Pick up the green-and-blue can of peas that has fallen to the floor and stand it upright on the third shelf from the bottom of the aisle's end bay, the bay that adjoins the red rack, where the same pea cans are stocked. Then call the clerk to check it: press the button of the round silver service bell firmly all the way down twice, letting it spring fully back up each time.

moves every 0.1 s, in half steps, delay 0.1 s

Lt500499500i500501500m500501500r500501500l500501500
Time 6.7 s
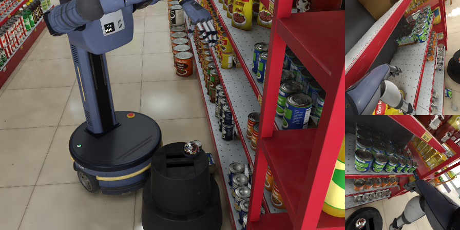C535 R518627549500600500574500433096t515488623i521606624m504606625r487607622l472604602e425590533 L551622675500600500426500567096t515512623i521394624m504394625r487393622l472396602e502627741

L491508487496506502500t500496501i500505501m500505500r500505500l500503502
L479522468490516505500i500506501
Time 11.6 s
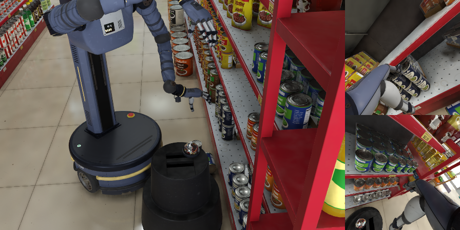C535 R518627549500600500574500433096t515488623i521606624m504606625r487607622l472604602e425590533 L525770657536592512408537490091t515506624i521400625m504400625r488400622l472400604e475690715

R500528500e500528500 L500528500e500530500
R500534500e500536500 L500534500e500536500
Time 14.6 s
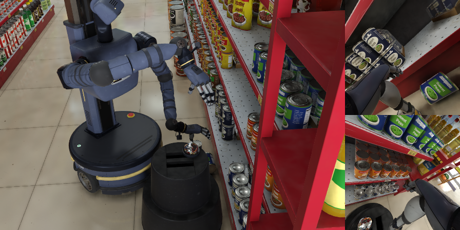C535 R518689549500600500574500433096t515488623i521606624m504606625r487607622l472604602e425652533 L525832657536592512408537490091t515506624i521400625m504400625r488400622l472400604e475752715

hold
hold
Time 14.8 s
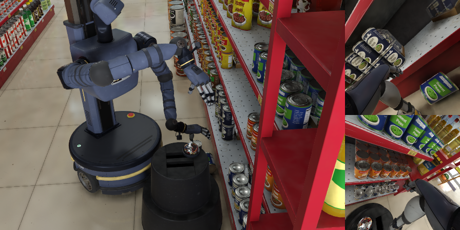C535 R518689549500600500574500433096t515488623i521606624m504606625r487607622l472604602e425652533 L525832657536592512408537490091t515506624i521400625m504400625r488400622l472400604e475752715

R500502500
L502504496
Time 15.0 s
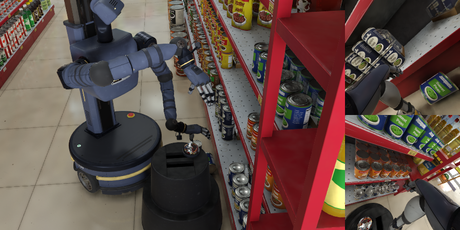C535 R518689549500600500574500433096t515488623i521606624m504606625r487607622l472604602e425652533 L525832657536592512408537490091t515506624i521400625m504400625r488400622l472400604e475752715

L506522477
L511542459
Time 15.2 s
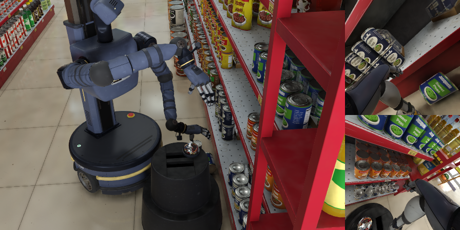C535 R518689549500600500574500433096t515488623i521606624m504606625r487607622l472604602e425652533 L526833656536592512408537490091t515506624i521400625m504400625r488400622l472400604e475752714

L513554447
L515560440
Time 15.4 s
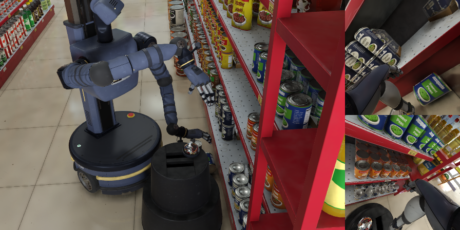C535 R518689549500600500574500433096t515488623i521606624m504606625r487607622l472604602e425652533 L527837652536592512408537490091t515506624i521400625m504400625r488400622l472400604e474755709

L517562444
L518562456
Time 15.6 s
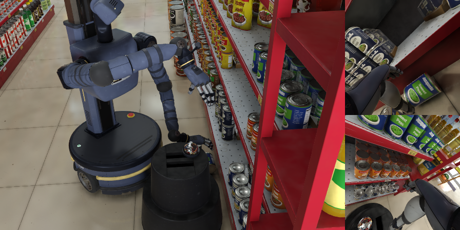C535 R518689549500600500574500433096t515488623i521606624m504606625r487607622l472604602e425652533 L529846644536592512408537490091t515506624i521400625m504400625r488400622l472400604e474759699

L518558474
L517550490
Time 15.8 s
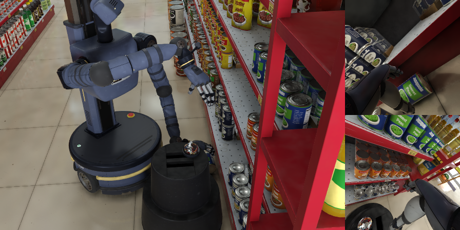C535 R518689549500600500574500433096t515488623i521606624m504606625r487607622l472604602e425652533 L531852640536592512408537490091t515506624i521400625m504400625r488400622l472400604e474761689

L514540501
L512532505
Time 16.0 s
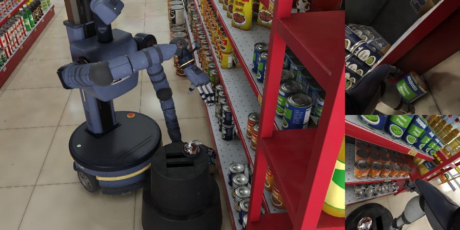C535 R518689549500600500574500433096t515488623i521606624m504606625r487607622l472604602e425652533 L533858639536592512408537490091t515506624i521400625m504400625r488400622l472400604e474762682

L512530505
L510526503
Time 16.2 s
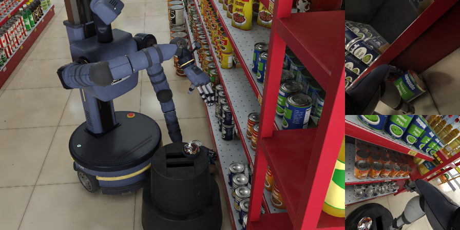C535 R518689549500600500574500433096t515488623i521606624m504606625r487607622l472604602e425652533 L534861640536592512408537490091t515506624i521400625m504400625r488400622l472400604e474762678

L506514501
L502504502
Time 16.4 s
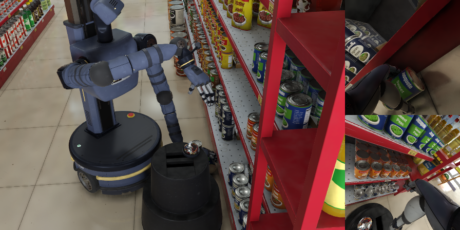C535 R518689549500600500574500433096t515488623i521606624m504606625r487607622l472604602e425652533 L535864640536592512408537490091t515506624i521400625m504401626r488400622l472400604e474762673

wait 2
Lt500495500i500505500m500504500r500505500
hold
Lt500495500i500505500m500504500r500505500
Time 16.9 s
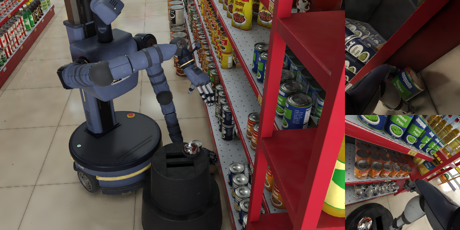C535 R518689549500600500574500433096t515488623i521606624m504606625r487607622l472604602e425652533 L535864640536592512408538490088t515505625i521402626m504402626r488401622l472400604e474762671

Lt500496500i500504500m500504500r500505500
Lt500496500i500505500m500505500r500505500
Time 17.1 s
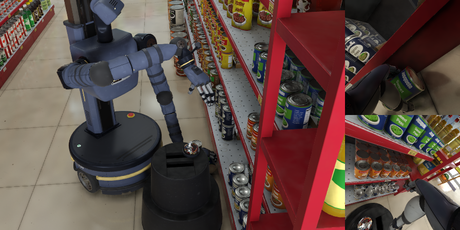C535 R518689549500600500574500433096t515488623i521606624m504606625r487607622l472604602e425652533 L535864640536592512408537490080t515500625i521406625m504405626r488405622l472400604e474762672

Lt500496500i500499500r500505500
Lt500496500m500499500r500501500l500497499
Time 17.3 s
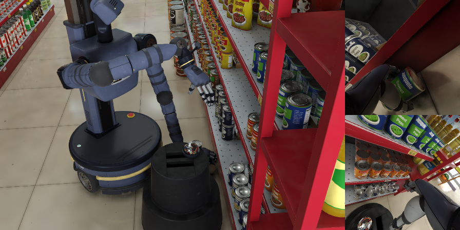C535 R518689549500600500574500433096t515488623i521606624m504606625r487607622l472604602e425652533 L536864640536592512408538490076t515498625i521407625m504407626r488408622l472400604e475762672

Lt500496500i500498500
Lt500496500r500499500
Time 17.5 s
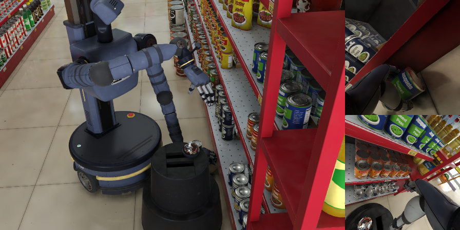C535 R518689549500600500574500433096t515488623i521606624m504606625r487607622l472604602e425652533 L536864640536592512408537490075t515496625i521405625m504407626r488408621l472398604e475762672

Lt500496500
Lt500496500
Lt500501500l500501500
Lt500488500i500508501m500504500r500502500
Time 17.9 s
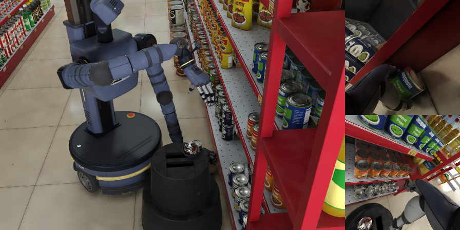C535 R518689549500600500574500433096t515488623i521606624m504606625r487607622l472604602e425652533 L535864640536592512408537490073t515493624i521405625m504405626r487407621l472399604e474762672

Lt501474497i500515501m500508500r500504500l500502501
L498494498t502465493i499519500m500510499r500506500l500503502
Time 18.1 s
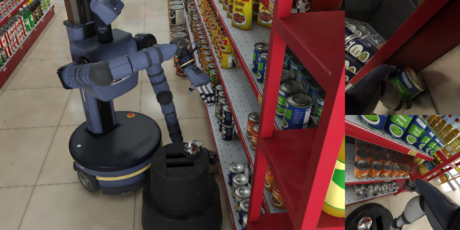C535 R518689549500600500574500433096t515488623i521606624m504606625r487607622l472604602e425652533 L535864640536592512408537490072t515492625i521406625m504406626r487407621l473402605e474762672

L494470497m500510499l500503501
L490442495t502466493i499520500m500511499r500506500e505498578
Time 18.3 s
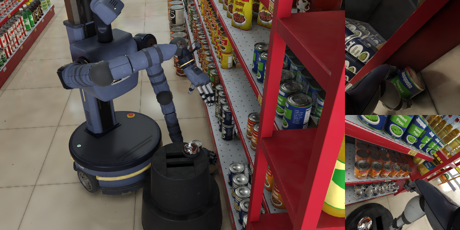C535 R518689549500600500574500433096t515488623i521606624m504606625r487607622l472604602e425652533 L535864640536593512408537490069t516490625i521407626m504407626r487407621l473403606e474762672

L486418495500500498500t501466493i500520500r501506500l500503501e506492590
L479400492500500498500l500505502e501488586
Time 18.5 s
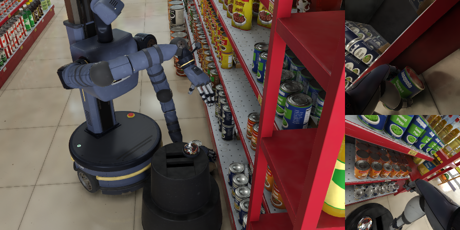C535 R518689549500600500574500433096t515488623i521606624m504606625r487607622l472604602e425652533 L534858640536592512408537489068t516490625i520407626m504407625r487408621l473406607e475762681

L483390487496500496500t500466493e502486574
L488390483492500495500e505486560
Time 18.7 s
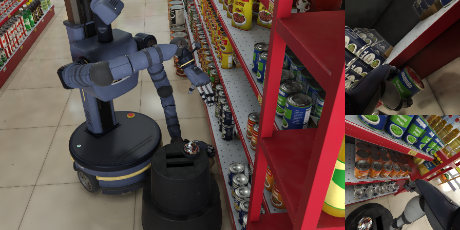C535 R518689549500600500574500433096t515488623i521606624m504606625r487607622l472604602e425652533 L531847639536592512408538489068t516490625i521407626m504407625r487408621l473408608e475761691

L494392480489498491500e506486546
L500394478485498487500
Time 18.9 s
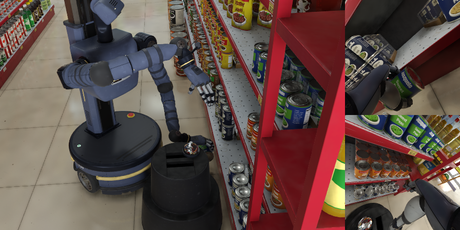C535 R518689549500600500574500433096t515488623i521606624m504606625r487607622l472604602e425652533 L530836637538592510409539488068t516490625i521407626m504407625r488408621l473410609e475759698

L506394475481498486500
L508396473479498486500
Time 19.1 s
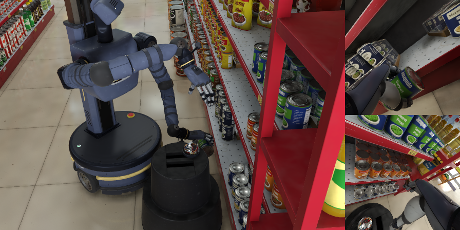C535 R518689549500600500574500433096t515488623i521606624m504606625r487607622l472604602e425652533 L530824635542591505410542485068t516490625i521407626m504407625r488408621l473410609e476758702

L508396473481498486500
L508396473481498486500e513492507
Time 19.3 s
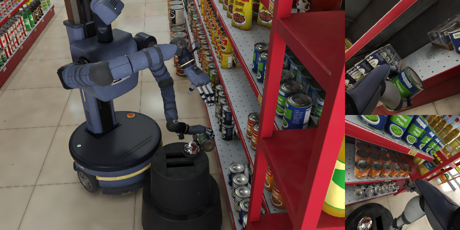C535 R518689549500600500574500433096t515488623i521606624m504606625r487607622l472604602e425652533 L531813632546589498413545481068t516490625i521407626m504407625r488408621l473410609e476757704

L506398473479498486500t499466493l500501501e514494503
L508396473479498484500e512498499
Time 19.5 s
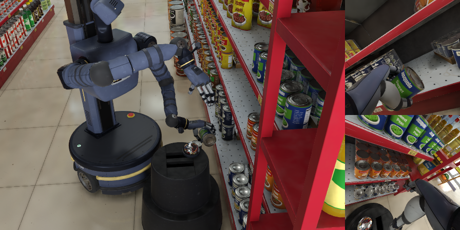C535 R518689549500600500574500433096t515488623i521606624m504606625r487607622l472604602e425652533 L532801629551586492415548477068t516490625i521407626m504407625r488408621l473410609e477756705

L508396473481496484500e509500493
L508396473481496486500e511500487
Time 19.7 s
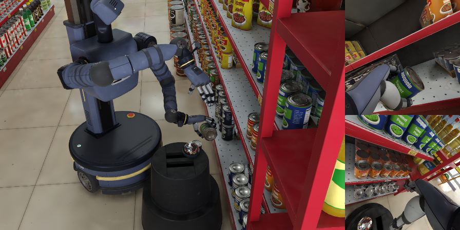C535 R518689549500600500574500433096t515488623i521606624m504606625r487607622l472604602e425652533 L533790625556582485419551472068t515490625i521408626m504407625r488408621l473411609e478756706

L508398473479498486500e513500485
L508398473479498484500e514502479
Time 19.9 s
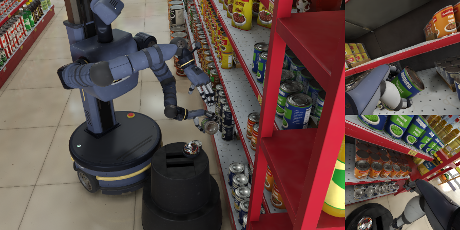C535 R518689549500600500574500433096t515488623i521606624m504606625r487607622l472604602e425652533 L534778622560577480422553467068t515491625i521408626m504408625r488409621l473411609e480755704

L506398473481498486500
L506396473479498486500
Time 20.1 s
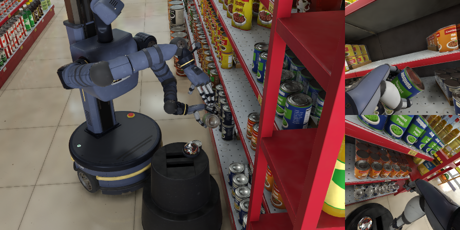C535 R518689549500600500574500433096t515488623i521606624m504606625r487607622l472604602e425652533 L535770620564573476424554463068t515491625i521408626m504408625r488409621l473411609e481756702

L508396475479498486500
L508398477479498488500
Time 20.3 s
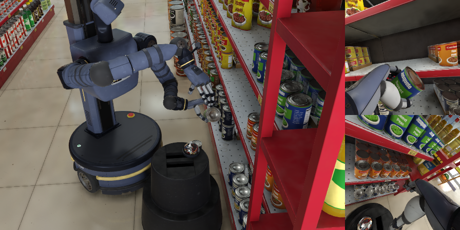C535 R518689549500600500574500433096t515488623i521606624m504606625r487607622l472604602e425652533 L536756616569566470428555457068t515491625i521408626m504408625r488409621l473411609e483756698

L506396479477498490500e524500456
L506396481475498490500e526498450
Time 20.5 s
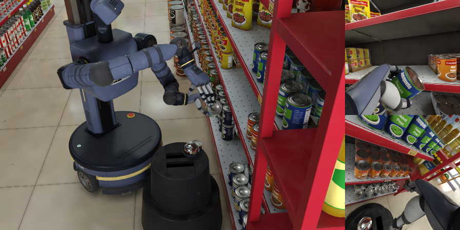C535 R518689549500600500574500433096t515488623i521606624m504606625r487607622l472604602e425652533 L537744613572560465431554452068t515491625i521408626m504408625r488409621l473411609e484757694

L506396481473498492500e525498444
L507396483473500494500e514502435
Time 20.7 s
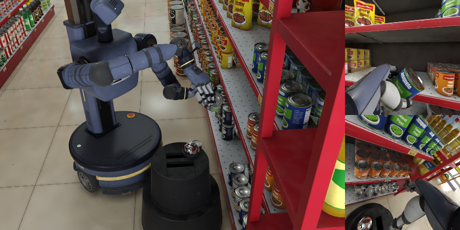C535 R518689549500600500574500433096t515488623i521606624m504606625r487607622l472604602e425652533 L538733611574554461433552446068t515491625i521408626m504408625r488409621l473411609e487757688

L507394485473500494500e497506422
L505394488472498496500
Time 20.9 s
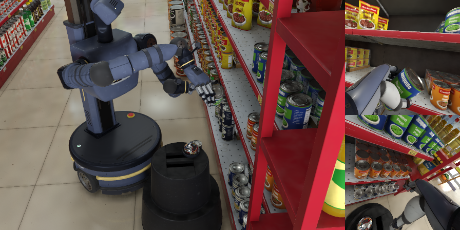C535 R518689549500600500574500433096t515488623i521606624m504606625r487607622l472604602e425652533 L539721609575549455434547441068t515491625i521408626m504408625r488409621l473411609e489757681

L505392490470498499500
L505394490470500499500
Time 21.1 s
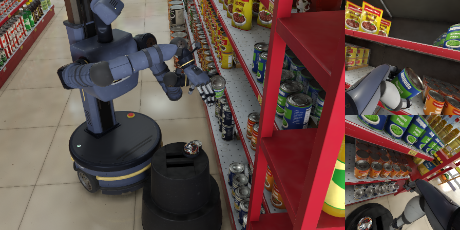C535 R518689549500600500574500433096t515488623i521606624m504606625r487607622l472604602e425652533 L540709607576543451435541436068t514491624i521408626m504408625r488409621l473411609e489757671

L505394490470500499500
L505394490472500496500
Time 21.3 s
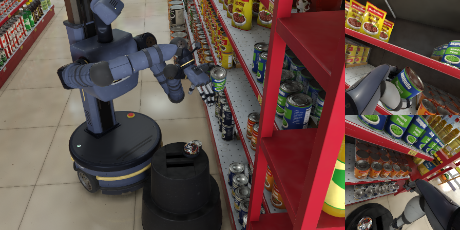C535 R518689549500600500574500433096t515488623i521606624m504606625r487607622l472604602e425652533 L541698606576537446435533431068t514491624i521408626m504408625r488409621l473411609e492754661

L505394488472500498500e535448415
L505394488470500499500
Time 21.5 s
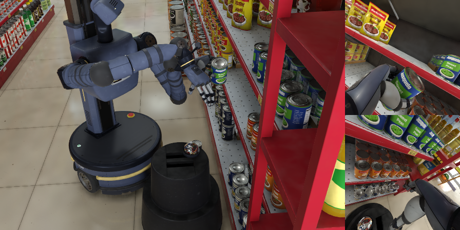C535 R518689549500600500574500433096t515488623i521606624m504606625r487607622l472604602e425652533 L541686604576530443436526428068t514491624i521408626m504408625r488408621l473411609e495749651

L505394490470500499500
L505396490470500499500
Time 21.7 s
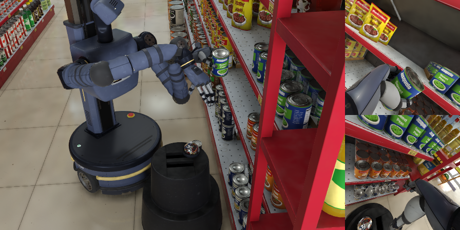C535 R518689549500600500574500433096t515488623i521606624m504606625r487607622l472604602e425652533 L542674603576523440436517425068t514491624i521408626m504408625r488408621l473411609e498742642

L505406490474500498500
L503418492478500498500t503465493i500518500m501510499r500506500l500499500
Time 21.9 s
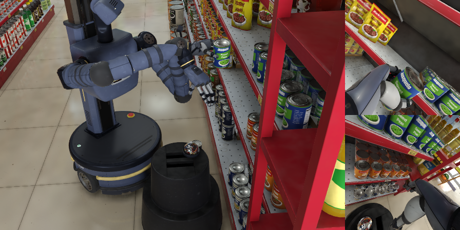C535 R518689549500600500574500433096t515488623i521606624m504606625r487607622l472604602e425652533 L543665602576518438436511424068t514491624i521408626m504408625r488408621l473411609e500735633

L502446496484500499500e512458471
L500476498
